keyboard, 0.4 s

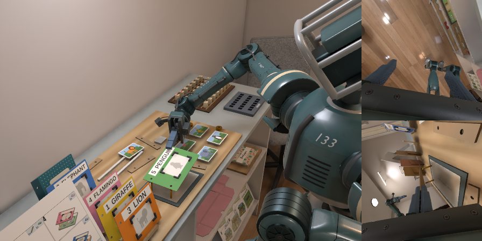R -20 729 1104, -25 24 -94, 12 97 22, 1. L 141 562 377, 0 100 0, -28 0 96, 110. Base. Camera 827, 1 49 87, 100 -2 0

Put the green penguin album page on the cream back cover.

R> f9 x1
